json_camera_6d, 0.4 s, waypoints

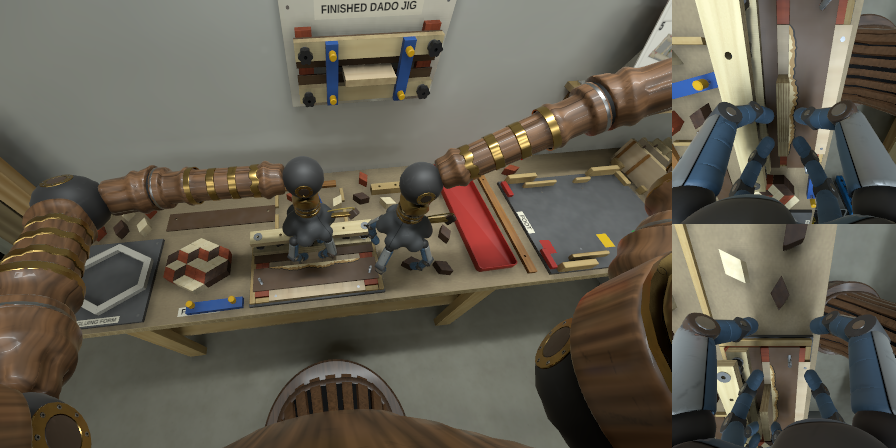R 163 77 776, 0 55 83, -62 65 -43, 102, tips 0 -61 179, 60 0 179, 0 60 179, -61 0 179. L -66 64 787, 0 55 83, 78 52 -34, 47, tips 0 33 178, 33 0 178, 0 -34 178, -33 0 178. Base. Camera 782, 0 -55 -83
{"right": {"position": [0.163, 0.077, 0.776], "rotation": [0.783, 0.519, -0.341, -0.622, 0.652, -0.434], "gripper": 0.102, "thumb": [0.000, -0.061, 0.179], "index": [0.060, 0.000, 0.179], "middle": [0.000, 0.060, 0.179], "ring": [-0.061, 0.000, 0.179]}, "left": {"position": [-0.066, 0.064, 0.787], "rotation": [0.620, -0.651, 0.438, 0.785, 0.518, -0.341], "gripper": 0.047, "thumb": [0.000, 0.033, 0.178], "index": [0.033, 0.000, 0.178], "middle": [0.000, -0.034, 0.178], "ring": [-0.033, 0.000, 0.178]}, "base": [0.000, 0.000, 0.000]}

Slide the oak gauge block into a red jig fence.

{"right": {"position": [0.164, 0.078, 0.776], "rotation": [0.783, 0.519, -0.342, -0.621, 0.653, -0.434], "gripper": 0.102, "thumb": [0.000, -0.061, 0.179], "index": [0.060, 0.000, 0.179], "middle": [0.000, 0.060, 0.179], "ring": [-0.060, 0.000, 0.179]}, "left": {"position": [-0.066, 0.074, 0.802], "rotation": [0.619, -0.654, 0.435, 0.785, 0.519, -0.339], "gripper": 0.048, "thumb": [0.000, 0.034, 0.179], "index": [0.034, 0.000, 0.179], "middle": [0.000, -0.034, 0.179], "ring": [-0.034, 0.000, 0.179]}, "base": [0.000, 0.000, 0.000]}
